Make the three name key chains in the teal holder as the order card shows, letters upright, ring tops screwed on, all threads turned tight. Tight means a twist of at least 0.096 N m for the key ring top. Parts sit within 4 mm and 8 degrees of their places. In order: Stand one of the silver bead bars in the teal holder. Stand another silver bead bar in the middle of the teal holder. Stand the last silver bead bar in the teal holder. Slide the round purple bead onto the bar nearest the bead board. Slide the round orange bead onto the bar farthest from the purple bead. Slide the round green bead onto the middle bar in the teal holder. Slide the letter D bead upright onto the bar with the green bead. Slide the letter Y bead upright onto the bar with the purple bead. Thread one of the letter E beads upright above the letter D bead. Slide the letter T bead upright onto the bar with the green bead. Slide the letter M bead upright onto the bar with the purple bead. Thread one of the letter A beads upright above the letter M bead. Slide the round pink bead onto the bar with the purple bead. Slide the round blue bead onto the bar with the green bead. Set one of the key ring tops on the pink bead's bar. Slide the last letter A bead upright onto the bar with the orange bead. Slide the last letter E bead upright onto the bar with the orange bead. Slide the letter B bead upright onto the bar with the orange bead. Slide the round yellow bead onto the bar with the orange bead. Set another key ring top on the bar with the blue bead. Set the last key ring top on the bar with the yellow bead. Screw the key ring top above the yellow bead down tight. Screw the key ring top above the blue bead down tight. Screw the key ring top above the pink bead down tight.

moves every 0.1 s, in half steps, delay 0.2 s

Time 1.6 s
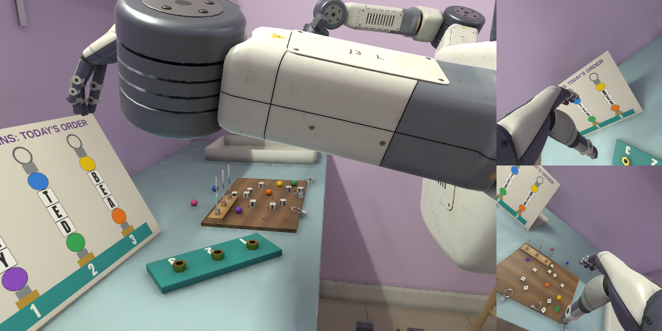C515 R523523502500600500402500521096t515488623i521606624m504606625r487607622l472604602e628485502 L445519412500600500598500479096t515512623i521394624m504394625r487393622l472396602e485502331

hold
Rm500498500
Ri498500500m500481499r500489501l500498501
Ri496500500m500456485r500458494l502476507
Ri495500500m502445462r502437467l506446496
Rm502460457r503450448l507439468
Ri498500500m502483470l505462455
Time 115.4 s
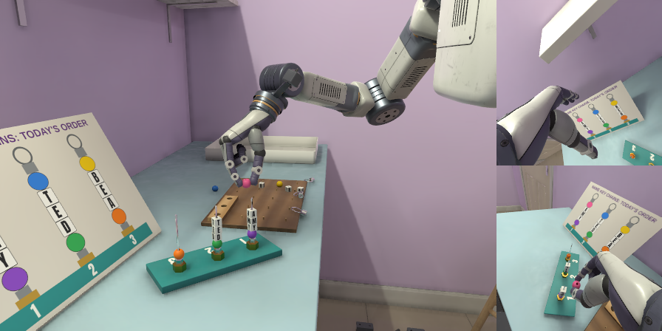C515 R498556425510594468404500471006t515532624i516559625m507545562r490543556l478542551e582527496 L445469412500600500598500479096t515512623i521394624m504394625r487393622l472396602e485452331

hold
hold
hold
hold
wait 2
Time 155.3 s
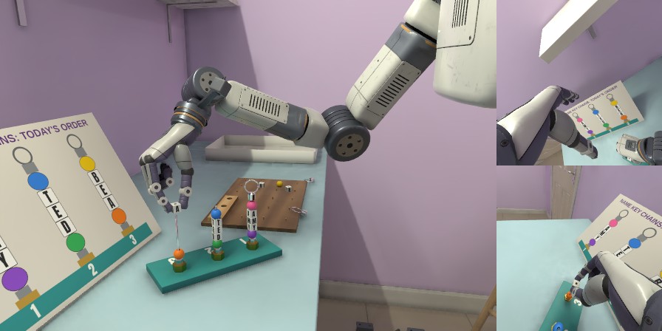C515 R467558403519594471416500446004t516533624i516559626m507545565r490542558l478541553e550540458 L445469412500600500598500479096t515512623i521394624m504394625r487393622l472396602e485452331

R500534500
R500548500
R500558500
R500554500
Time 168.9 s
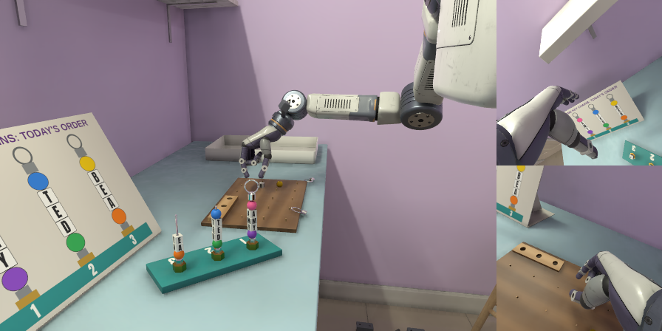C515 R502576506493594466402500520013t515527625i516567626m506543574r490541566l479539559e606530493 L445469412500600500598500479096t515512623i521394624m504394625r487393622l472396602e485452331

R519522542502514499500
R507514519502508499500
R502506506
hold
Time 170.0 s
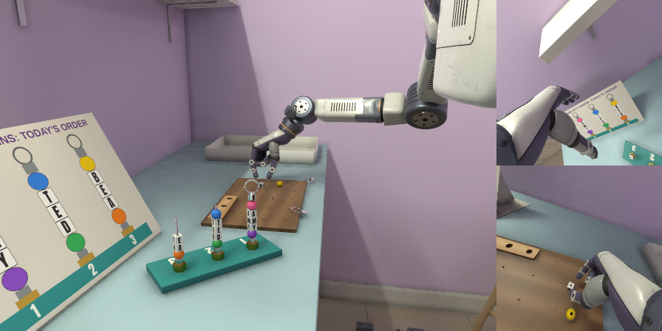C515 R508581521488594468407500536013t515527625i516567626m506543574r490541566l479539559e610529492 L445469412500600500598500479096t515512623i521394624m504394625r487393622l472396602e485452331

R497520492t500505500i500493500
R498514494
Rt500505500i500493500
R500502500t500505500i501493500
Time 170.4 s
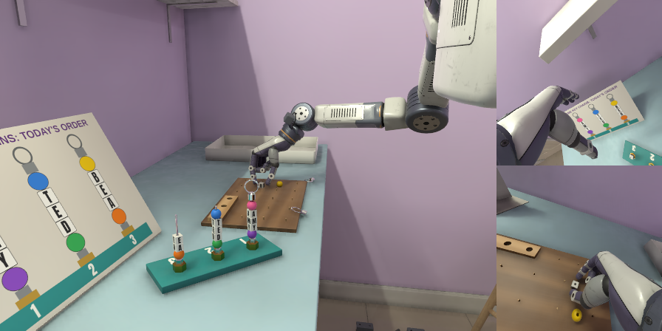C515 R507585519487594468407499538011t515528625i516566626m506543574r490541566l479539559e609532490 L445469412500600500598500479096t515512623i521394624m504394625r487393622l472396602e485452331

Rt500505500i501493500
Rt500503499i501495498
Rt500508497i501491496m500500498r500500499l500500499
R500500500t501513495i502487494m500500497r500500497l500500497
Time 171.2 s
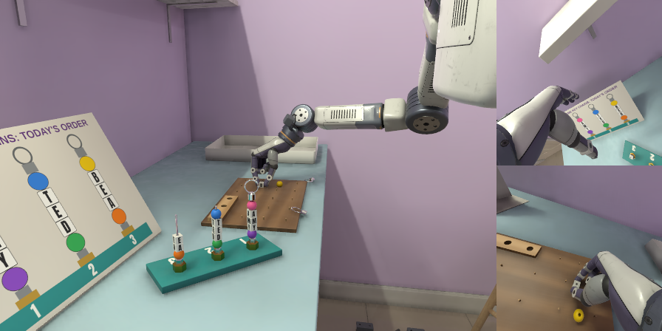C515 R507585519487594468407499538002t515533624i516557625m506544571r490541563l479539557e609532490 L445469412500600500598500479096t515512623i521394624m504394625r487393622l472396602e485452331

R476464434499478498500m500500497r500500497l500500498
R467464416500476500500m500500497r500501497l500500498
R464466407498476501500e480508497
R466468402498478501500m500500497r500501498l500501498e475512494
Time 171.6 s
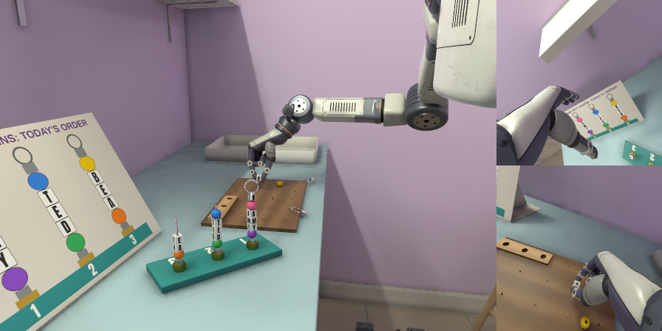C515 R505579513489594468405500531002t515534624i516557625m506544568r490541560l479540554e609530492 L445469412500600500598500479096t515512623i521394624m504394625r487393622l472396602e485452331

R463468398500478500500e470512494
R464472400500478500500
R463474398498478501500t502512496m500501498r499501499l500501499
R466476400498480501500
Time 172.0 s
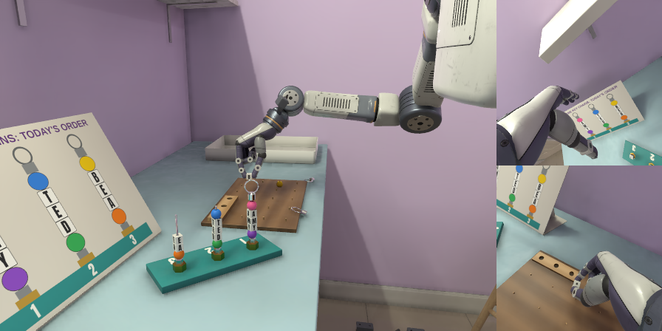C515 R497571490496594466401500512002t515534624i516557625m506544565r490542557l479540552e604532491 L445469412500600500598500479096t515512623i521394624m504394625r487393622l472396602e485452331

R463474398500480500500
R463474398500480500500
R463476398500480500500
R465478398500480500500
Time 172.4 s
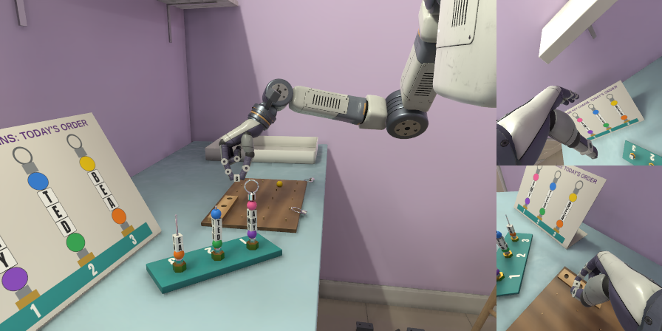C515 R490565468501594466400500496003t515533624i516557625m506545563r490542556l478541551e594535489 L445469412500600500598500479096t515512623i521394624m504394625r487393622l472396602e485452331

R465480398498480501500
R463480398498478501500
R463480398500478500500e425512457
R463482398500478500500e425510453
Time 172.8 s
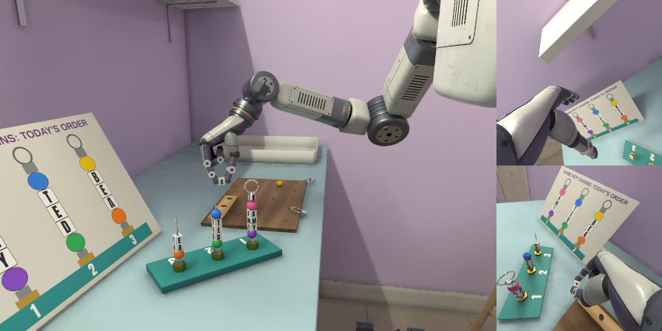C515 R482561446506594466402500481003t515533624i516557625m506545563r490542556l478541551e580538484 L445469412500600500598500479096t515512623i521394624m504394625r487393622l472396602e485452331

R464484394500478500500
R465486398500478500500
R466490406500478500500
R469494413498478501500
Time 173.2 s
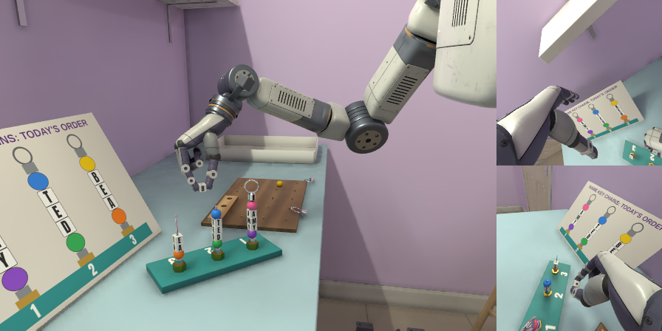C515 R474557423512594468406500465003t515533624i516557625m506545563r490542556l478541551e564540474 L445469412500600500598500479096t515512623i521394624m504394625r487393622l472396602e485452331

R478502433498482501500
R486508456500488500500
R493506479500494500500
hold
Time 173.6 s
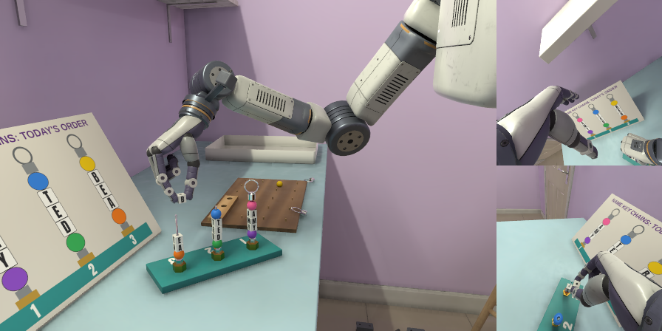C515 R468556405517594470413500451003t515533624i516557625m506545563r490542556l478541551e551538464 L445469412500600500598500479096t515512623i521394624m504394625r487393622l472396602e485452331

R500500500
hold
hold
hold
hold
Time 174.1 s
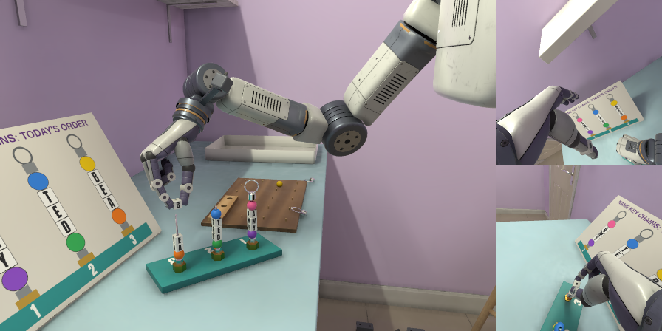C515 R467556403518594471414500448003t515533624i516557625m506545563r490542556l478541551e549538463 L445469412500600500598500479096t515512623i521394624m504394625r487393622l472396602e485452331

hold
R498504501
R498510501
R498512501501502502500
R498514501
R498516501
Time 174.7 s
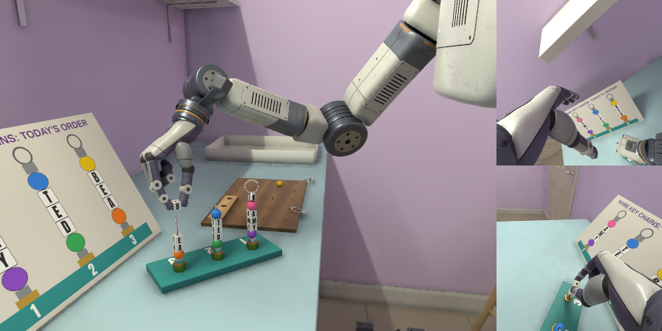C515 R467557403518594470414500448003t515533624i516557625m506545563r490542556l478541551e549538462 L445469412500600500598500479096t515512623i521394624m504394625r487393622l472396602e485452331

R500518500
R500526500
R500534500
R500534500
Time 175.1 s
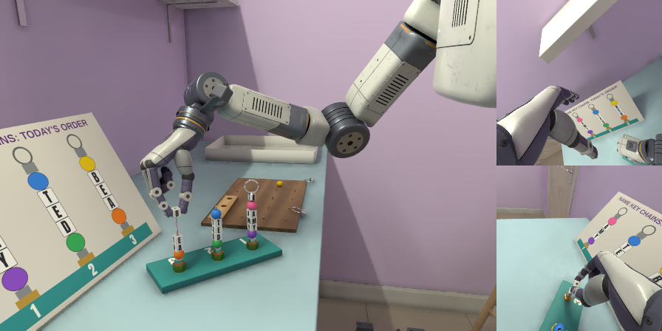C515 R467561403517594471414499449003t515533624i516557625m506545563r490542556l478541551e551539462 L445469412500600500598500479096t515512623i521394624m504394625r487393622l472396602e485452331

R500528500t502510497i502491497
R502518499t500503499i500497499
Rt500499500i500501500
R500502500t500497500i499503500
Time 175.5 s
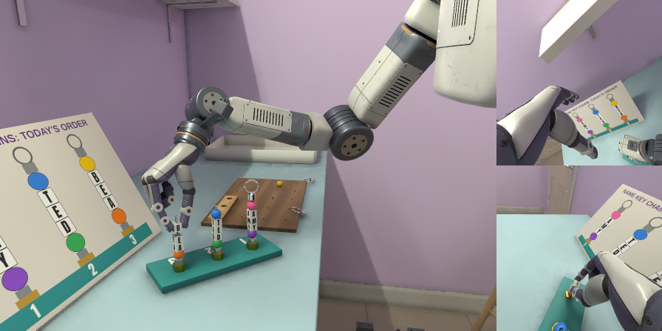C515 R467567403517594471414499449003t516533624i516557625m506545563r490542556l478541551e552541461 L445469412500600500598500479096t515512623i521394624m504394625r487393622l472396602e485452331

Rt500495500i499505500
Rt500493500i499509499m500498503r500499502l500500503
Rt500496500i500506500m500499503r500498506l500499503
Rt500499500m500499507r500500505l501498506
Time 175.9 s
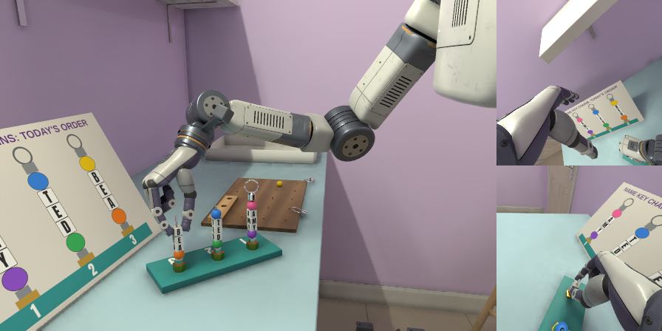C515 R467569403517594471414499449008t516530624i516561626m506545563r490542556l478541551e553541461 L445469412500600500598500479096t515512623i521394624m504394625r487393622l472396602e485452331

R499496503t500499500i500503500m500500504r500500503l500499503
R497482516500502500500r500500502l500500503
R498468535500506500500m500500502r500500502l500500502
R510468562500512500500m500500502r500500502
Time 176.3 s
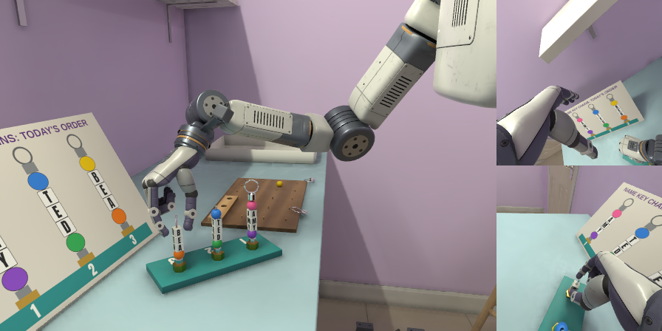C515 R467568403517594471414499449014t515526624i515568625m506543569r490541562l478540556e553541461 L445469412500600500598500479096t515512623i521394624m504394625r487393622l472396602e485452331

R524476585500518500500m500500502r500500502
R535488598499518498500m500500502l501500501
R541494600499518498500i500499500m500500502r500500501
R542500598500516500500m500500502r500499501
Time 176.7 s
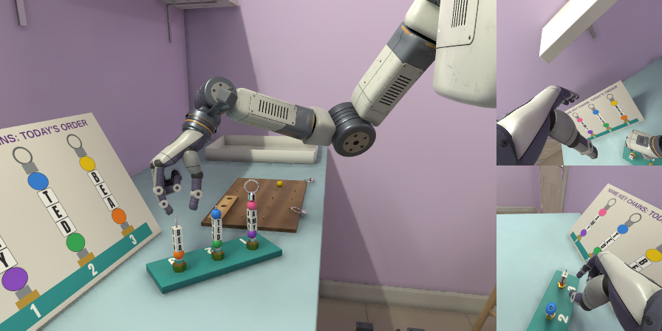C515 R469562415514594469410499457016t515525624i515569625m506543571r490541564l478540558e557540469 L445469412500600500598500479096t515512623i521394624m504394625r487393622l472396602e485452331

R542504598500516500500m500500502l500499501e571496544
R544508597500516500500
R545510596499516498500
R545510596500514500500
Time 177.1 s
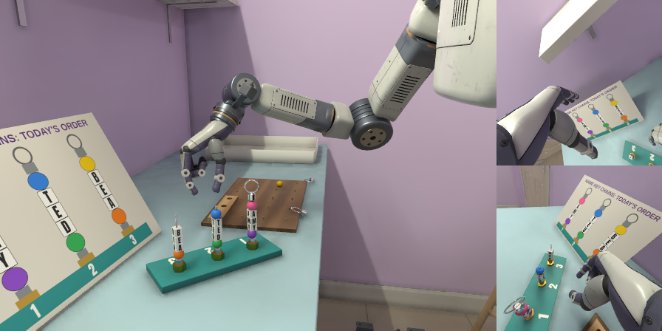C515 R477562437510594468405499469016t515525624i515569625m506543573r490540566l479539559e572539480 L445469412500600500598500479096t515512623i521394624m504394625r487393622l472396602e485452331

R547512596500514500500
R547514596502514499500
R547514596502516499500
R547516596499516498500e562480518
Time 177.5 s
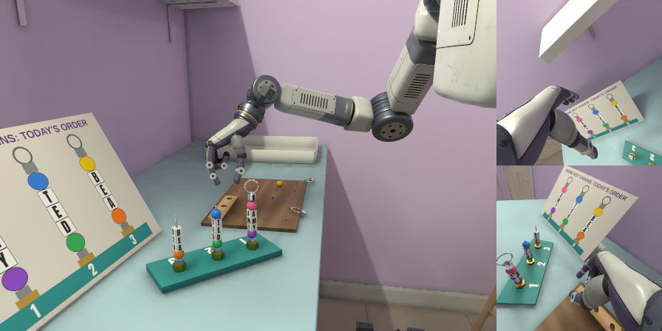C515 R487564457506594466402499480016t515525624i515569625m506543574r490540566l478539560e588535489 L445469412500600500598500479096t515512623i521394624m504394625r487393622l472396602e485452331

R547518596499514498500
R547518594500514500500
R547520594500516500500
R549520595500516500500
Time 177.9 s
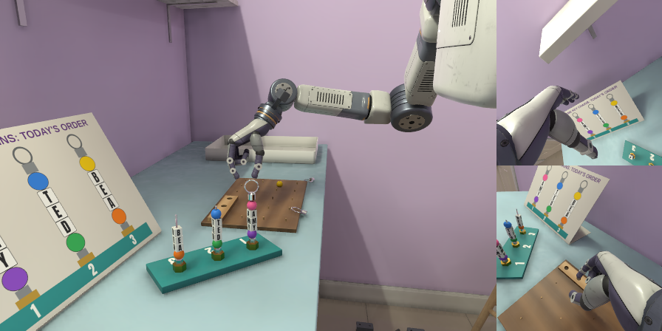C515 R497567478503594466400500491016t515525624i515569625m506543574r490540566l478539560e601530493 L445469412500600500598500479096t515512623i521394624m504394625r487393622l472396602e485452331

R550522592500516500500
R550524590502516499500
R548526591502516499500
R547526587500518500500
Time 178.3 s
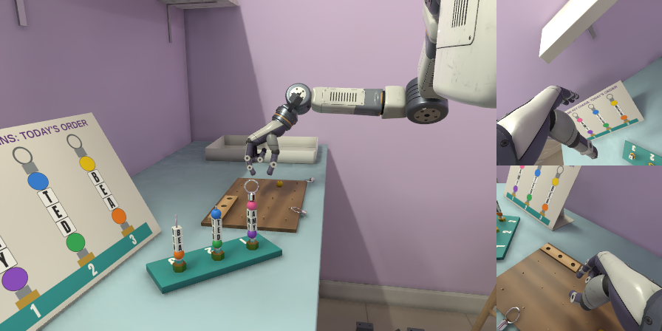C515 R508572498498594465400499503016t515525624i515569625m506543574r490540566l478539560e611526495 L445469412500600500598500479096t515512623i521394624m504394625r487393622l472396602e485452331

R544528580500518500500
R534530558500514500500
R522526537501510497500
R511516517501506497500
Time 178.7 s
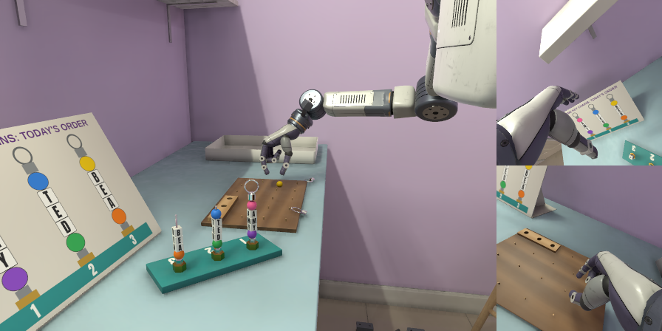C515 R518577517494594466401499516016t515525624i515569625m506543574r490540566l478539560e616525494 L445469412500600500598500479096t515512623i521394624m504394625r487393622l472396602e485452331

hold
hold
hold
hold
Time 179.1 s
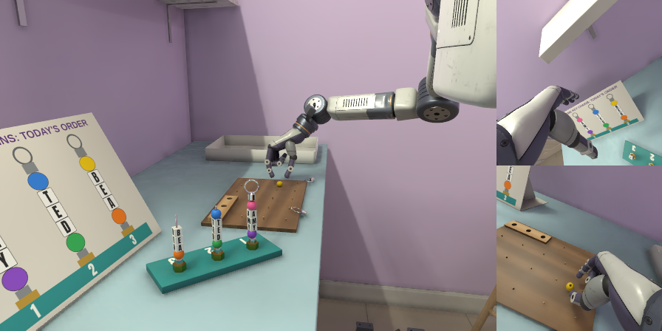C515 R520581522493594466402500521016t515525624i515569625m506543574r490540566l478539560e617526493 L445469412500600500598500479096t515512623i521394624m504394625r487393622l472396602e485452331

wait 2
R500512494
R500522489
R500524489
R499520492t500504500i500496500
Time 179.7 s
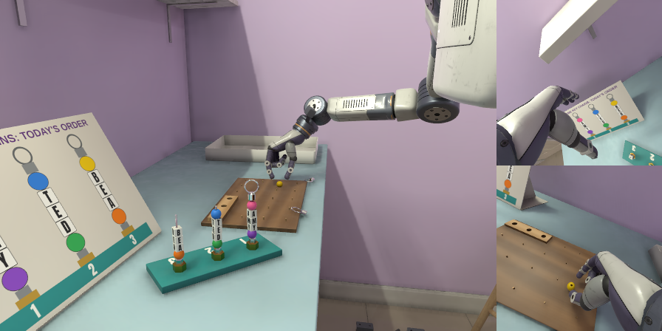C515 R521583521493594466402500520016t515525624i515569625m506543574r490540566l478539560e617526493 L445469412500600500598500479096t515512623i521394624m504394625r487393622l472396602e485452331

R498514494
Ri500496500
R499502498t500503500i500496500
Rt500503500i500496500
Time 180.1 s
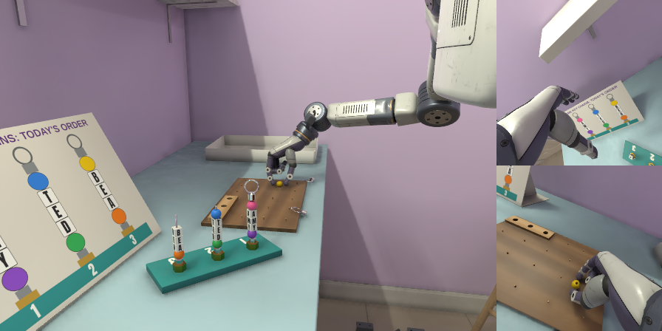C515 R520586520493594467402500520011t515529624i516566625m506543574r490540566l478539560e616528491 L445469412500600500598500479096t515512623i521394624m504394625r487393622l472396602e485452331

Rt499503500i500496500
Rt499503500i500495500
R500498500t500501500i500498500
R500486500t501505498i501495498m500500499r500500499l501500499
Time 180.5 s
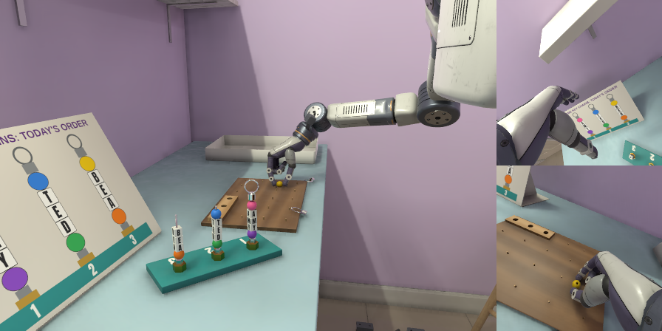C515 R520586519493594467402500520007t515531624i515562626m506543574r490540566l478539560e616528491 L445469412500600500598500479096t515512623i521394624m504394625r487393622l472396602e485452331

R499472496t501509497i501491497m500500497r500500497l501500497
R490466478500494500500t501511497i501490497
R480464456500486500500m500500497r500500497l501500497
R467466433500482500500t501511497i502490497m500500497r500500497l501501497
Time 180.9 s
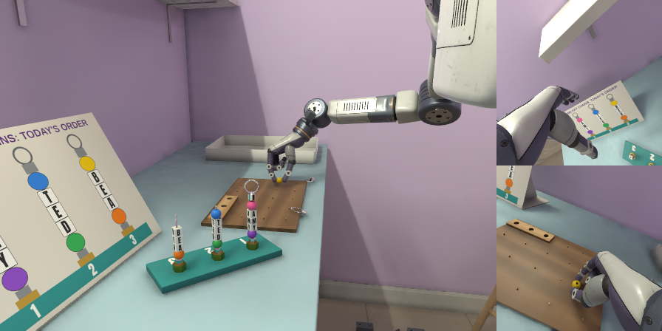C515 R520582519493594467402500520005t515532624i516560625m506543572r490540564l479539558e617527492 L445469412500600500598500479096t515512623i521394624m504394625r487393622l472396602e485452331

R459466415498480501500m500500497
R455466404498480501500m500500497r500500497l500500498
R454466402500480500500m500500497r500501497l500500498
R453470400500482500500
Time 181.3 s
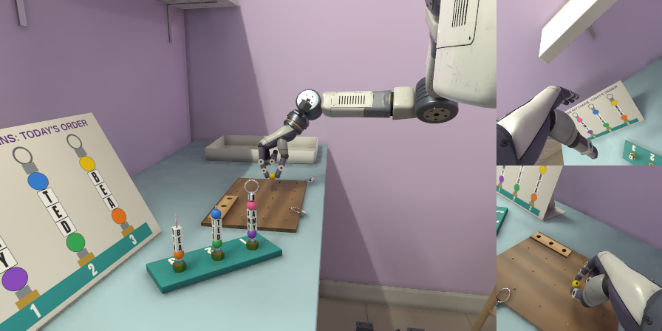C515 R513575503498594466400500507004t515533624i516560625m507544568r490540561l479540555e616526493 L445469412500600500598500479096t515512623i521394624m504394625r487393622l472396602e485452331

R452472398500482500500i501489496m500500497r500501498l500501498
R453474400498482501500
R453474400498482501500
R452474398498482501500m500501498r500501499l500501499e438528482
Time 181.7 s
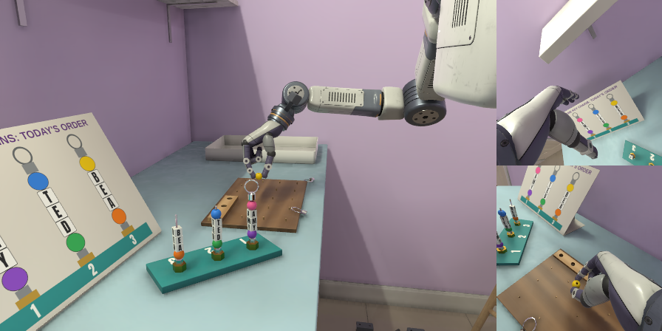C515 R503569481503594466400500493004t515532624i516560625m507544565r490541558l479540552e608528494 L445469412500600500598500479096t515512623i521394624m504394625r487393622l472396602e485452331

R452476398500484500500
R453478400500484500500
R452478398500482500500r499501499
R452478398498482501500
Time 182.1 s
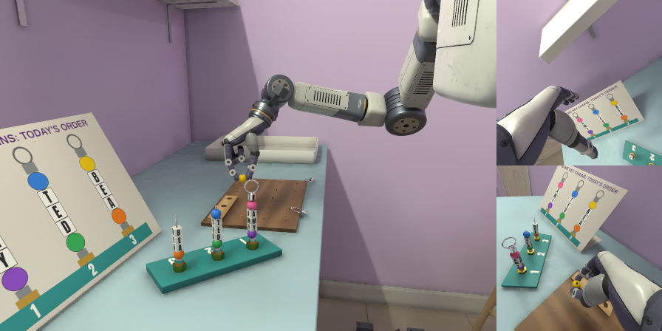C515 R493563460507594467402500480005t515532624i516560625m507545563r490542557l478541551e595533491 L445469412500600500598500479096t515512623i521394624m504394625r487393622l472396602e485452331

R453480400499484503500
R452480398501484502500
R452482398500482500500
R452484398500482500500
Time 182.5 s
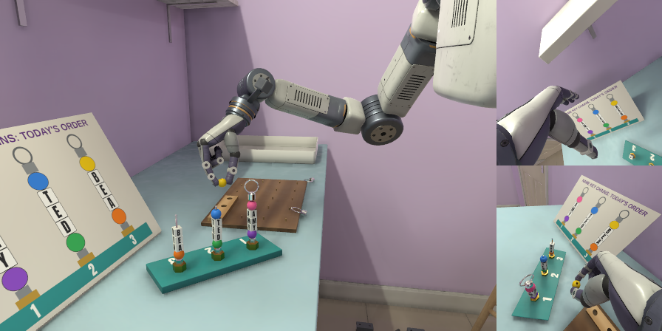C515 R483559438511594468405500468005t515532624i516560625m507545563r490542556l478541551e578537485 L445469412500600500598500479096t515512623i521394624m504394625r487393622l472396602e485452331

R454486397500480500500
R456488403498480501500
R460494412498482501500
R469502432501486502500
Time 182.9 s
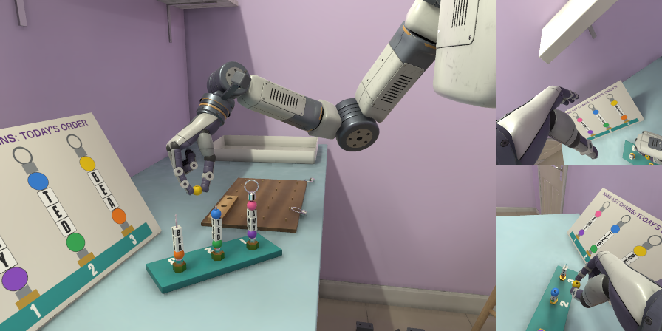C515 R473556416516594470411500454005t515532624i516560625m507545563r490542556l478541551e560538474 L445469412500600500598500479096t515512623i521394624m504394625r487393622l472396602e485452331

R479508454501490502500
R490506478
R498502494500498500500
hold
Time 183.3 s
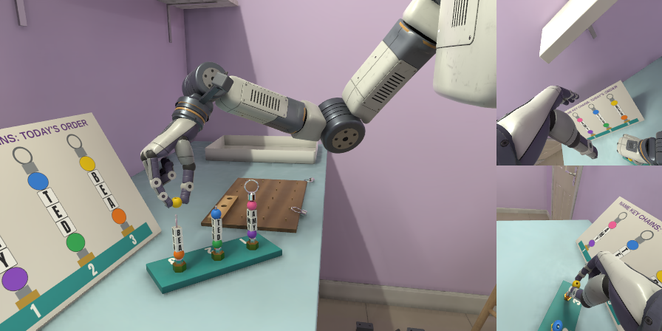C515 R467556403518594471416500446005t515532624i516560625m507545563r490542556l478541551e549537465 L445469412500600500598500479096t515512623i521394624m504394625r487393622l472396602e485452331

hold
hold
hold
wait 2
R498506501497500499500
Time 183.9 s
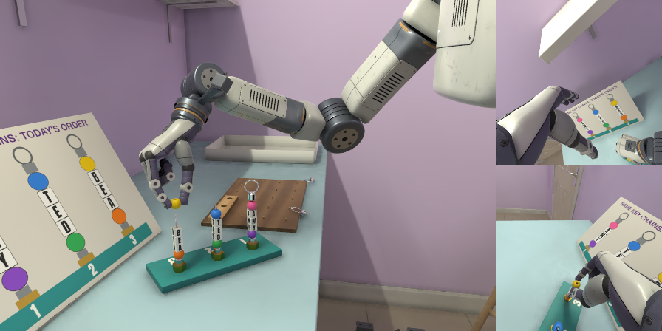C515 R467556403518594472416500445005t515532624i516560625m507545563r490542556l478541551e548537464 L445469412500600500598500479096t515512623i521394624m504394625r487393622l472396602e485452331

R498510501496500495500
R498514501496500495500
R498514501
R500518500
R499520498
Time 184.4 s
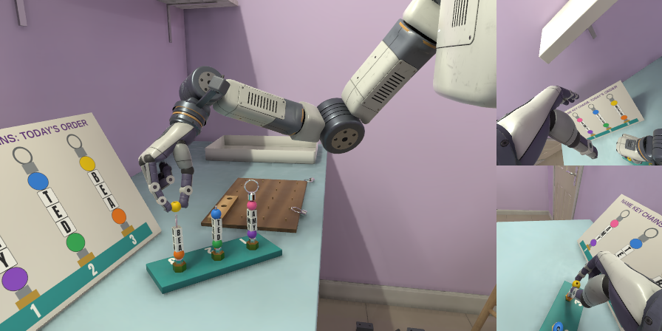C515 R467558403521593470416501445005t515532624i516560625m507545563r490542556l478541551e548537464 L445469412500600500598500479096t515512623i521394624m504394625r487393622l472396602e485452331

R500524500
R500526500t501508498i501493498r500501500
R500518500t500503499i500497499r500501500
R500506500t500499500i500501500r500499500
